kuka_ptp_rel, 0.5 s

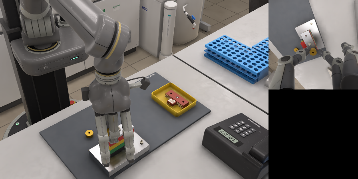R joints 16 37 24 65 -44 98 -6, 707 -30 131, 0 0 -100, 95 -31 0, 24, tips 0 -25 176, 30 99 175, 0 22 178, -30 95 176. Torso joints 593. Base. Camera 1232 -297 769, -64 41 -65, 53 85 2

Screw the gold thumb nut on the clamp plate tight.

PTP_REL {A1 4.89, A2 1.52, A3 9.13, A4 0.11, A5 -6.04, A6 0.89, A7 -51.39}
GRIP(23.0)
SET_thumb({thumb_x 0.0, thumb_y 3.7, thumb_z 0.1})
SET_index({index_x 0.0, index_y 24.6, index_z -17.7})
SET_middle({middle_x 0.0, middle_y -3.9, middle_z 0.1})
SET_ring({ring_x 0.0, ring_y 30.1, ring_z -19.8})
